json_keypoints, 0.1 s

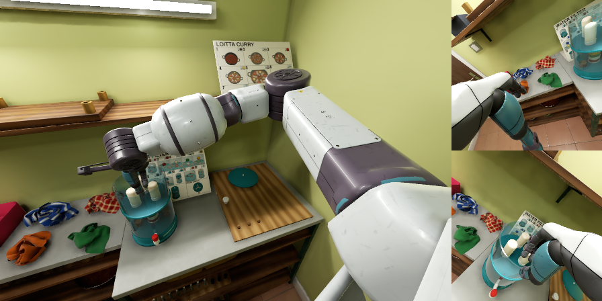R 659 -33 336, 1 0 -100, 98 -18 1, 21, tips 21 37 153, 33 79 155, 9 78 154. L 550 372 287, 0 0 -100, -100 0 0, 119, tips 21 13 152, 30 -130 154, 6 -130 154. Base. Head -33 31. Camera 117 -49 762, 72 -47 -52, -55 -84 0
{"right": {"points": [658.3, -33.2, 455.8, 639.0, -29.2, 335.7, 679.0, -36.5, 335.9], "thumb": [21.3, 37.3, 153.1], "index": [33.1, 78.9, 155.0], "middle": [8.6, 77.9, 154.4]}, "left": {"points": [550.4, 372.1, 407.3, 480.9, 372.0, 287.3, 619.9, 372.1, 287.4], "thumb": [21.4, 13.5, 151.9], "index": [29.9, -129.6, 153.6], "middle": [5.7, -130.1, 154.5]}, "base": [0.0, 0.0, 0.000], "head": [-0.578, 0.542]}

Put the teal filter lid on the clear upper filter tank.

{"right": {"points": [660.7, -42.8, 467.8, 641.0, -38.8, 347.7, 681.0, -46.3, 347.8], "thumb": [21.1, 37.0, 153.1], "index": [33.1, 78.9, 155.2], "middle": [8.6, 78.2, 154.5]}, "left": {"points": [550.2, 371.7, 406.3, 480.6, 371.6, 286.4, 619.6, 371.8, 286.2]}, "base": [0.0, -0.2, 0.000]}
